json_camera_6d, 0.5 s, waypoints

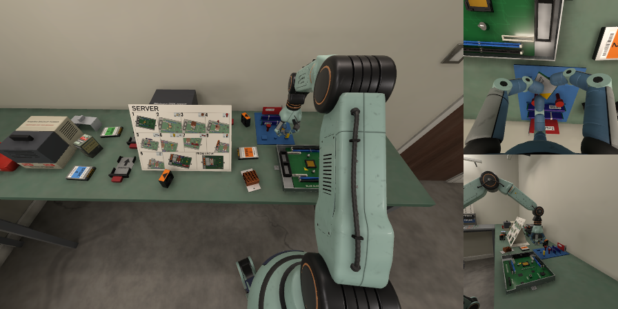R 259 -106 838, 2 63 78, -88 -36 31, 22, tips 0 -3 129, 24 11 131, -25 12 132. Base. Camera 695, 0 -61 -79
{"arm": {"position": [0.259, -0.106, 0.838], "rotation": [-0.477, 0.691, -0.543, -0.879, -0.361, 0.313], "gripper": 0.022, "thumb": [0.000, -0.003, 0.129], "index": [0.024, 0.011, 0.131], "middle": [-0.025, 0.012, 0.132]}, "base": [0.000, 0.000, 0.000]}

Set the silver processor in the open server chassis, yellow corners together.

{"arm": {"position": [0.259, -0.106, 0.838], "rotation": [-0.477, 0.692, -0.542, -0.879, -0.361, 0.313], "gripper": 0.007, "thumb": [0.000, -0.003, 0.129], "index": [0.017, 0.010, 0.129], "middle": [-0.016, 0.010, 0.129]}, "base": [-0.006, 0.082, -0.122]}
